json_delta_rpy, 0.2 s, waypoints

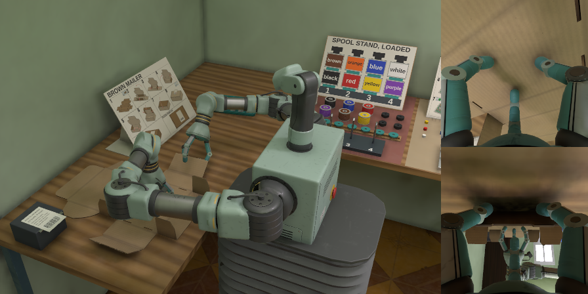R 503 -245 837, 1 67 -74, -87 37 33, 75, tips 0 -45 147, 39 23 146, -39 23 146. L 506 11 817, 0 -1 -100, 0 100 -1, 71, tips 0 43 146, 38 -22 146, -37 -21 146. Base. Camera -234 1002 1817, 37 -76 -54, -90 -43 -1

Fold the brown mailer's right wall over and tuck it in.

{"right": {"position": {"x": 0.8, "y": 44.7, "z": 30.0}, "rotation": {"roll": 6.1, "pitch": 0.3, "yaw": 0.0}, "grip": 0.52, "thumb": {"thumb_x": 0.0, "thumb_y": 0.0, "thumb_z": -0.2}, "index": {"index_x": 0.4, "index_y": 0.1, "index_z": 0.0}, "middle": {"middle_x": -0.4, "middle_y": 0.1, "middle_z": 0.0}}, "left": {"position": {"x": -0.1, "y": 0.0, "z": -9.7}, "rotation": {"roll": 0.2, "pitch": 0.3, "yaw": 0.0}, "grip": 0.53, "thumb": {"thumb_x": 0.0, "thumb_y": 0.2, "thumb_z": 0.6}, "index": {"index_x": -0.1, "index_y": -2.0, "index_z": 1.0}, "middle": {"middle_x": -2.2, "middle_y": -2.1, "middle_z": 1.6}}, "base": {"forward": 0.4, "left": -0.8, "turn_left": 0.0}}
